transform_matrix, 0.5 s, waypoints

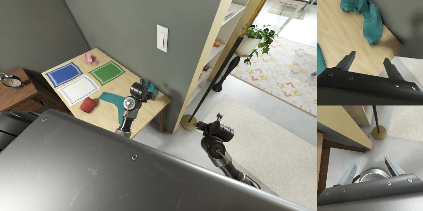R 433 -152 843, 39 15 -91, 4 -99 -15, 83. L 512 245 863, 43 0 -90, 17 -98 8, 83. Base. Head 20 58. Camera 116 23 1486, 50 18 -85, 34 -94 0
right matrix: 0.918 0.037 0.394 0.433 -0.024 -0.989 0.149 -0.152 0.395 -0.146 -0.907 0.843; gripper: 0.083
left matrix: 0.888 0.168 0.427 0.512 0.185 -0.983 0.003 0.245 0.420 0.076 -0.904 0.863; gripper: 0.083
base: 0.000 0.000 0.000
head: 0.348 1.012

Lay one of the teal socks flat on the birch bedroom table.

right matrix: 0.918 0.038 0.395 0.432 -0.024 -0.988 0.149 -0.153 0.396 -0.147 -0.906 0.843
left matrix: 0.888 0.168 0.428 0.512 0.185 -0.983 0.003 0.244 0.421 0.076 -0.904 0.864
base: 0.040 0.003 0.149
head: 0.347 1.012
